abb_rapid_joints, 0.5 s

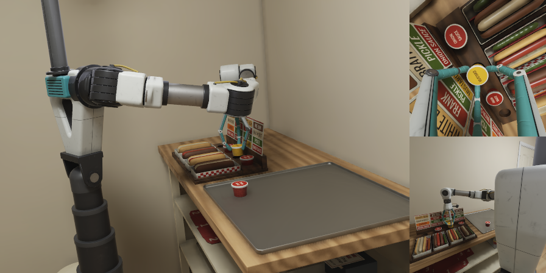R joints 74 41 -69 85 -105 100 129, 579 -194 68, 0 -3 -100, -1 100 -3, 46, tips 0 -30 199, 25 14 199, -26 14 199. Torso joints 385. Base. Camera -625 -1296 504, 67 71 -23, 71 -70 -10
MoveAbsJ [74.4,41.5,-68.5,84.5,-105.1,99.5,128.6], vmax, fine, tool0;
g_MoveTo 46.4;
Set_thumb [0.0,-30.1,198.7];
Set_index [24.9,14.5,199.2];
Set_middle [-26.3,14.2,199.3];
Set_torso [385.4];
Set_base [0.0,0.0,0.0];

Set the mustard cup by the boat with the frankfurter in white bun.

MoveAbsJ [73.3,41.6,-68.6,84.1,-105.2,98.2,128.1], vmax, fine, tool0;
g_MoveTo 31.6;
Set_thumb [0.0,-23.6,197.2];
Set_index [18.9,8.5,198.2];
Set_middle [-19.1,9.3,197.3];
Set_base [0.0,0.1,0.0];
